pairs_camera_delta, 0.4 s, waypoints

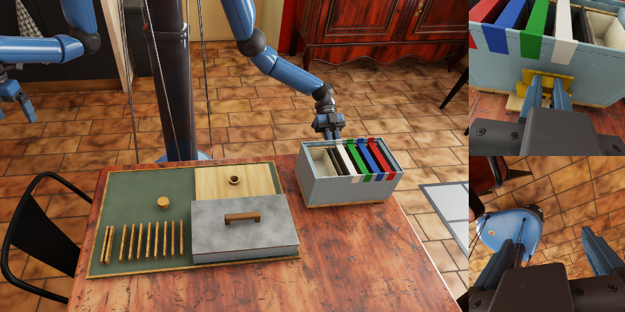R -681 -123 1009, -2 71 71, -100 -7 4, 94. L 342 -25 1103, 10 93 -34, -99 7 -9, 17. Base. Camera 843, 2 -71 -70

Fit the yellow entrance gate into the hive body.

R: position x=+0 y=+0 z=+0 | L: position x=+0 y=+0 z=+0 rotation rx=+0.1 ry=+0.0 rz=+0.0 grip=+15 | base forward=+0 left=+0 turn_left=+0.0
